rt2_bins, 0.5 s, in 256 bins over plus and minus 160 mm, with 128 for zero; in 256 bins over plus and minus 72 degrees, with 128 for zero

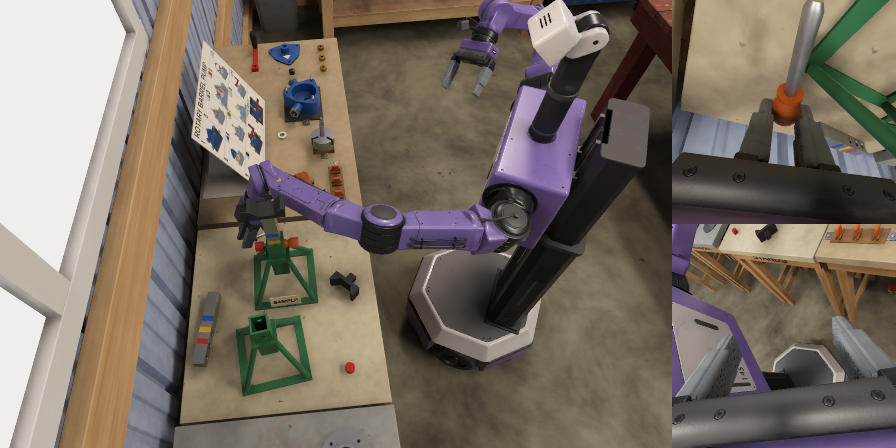R 277 -131 286, 12 77 -63, 85 -41 -33, 94. L 688 429 68, 20 44 -87, -79 60 12, 25. Base. Camera 174 907 1114, 24 -50 -83, -92 -40 -3

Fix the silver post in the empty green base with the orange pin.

0 128 128 128 128 128 128 0 123 46 157 122 130 86 255 128 128 128
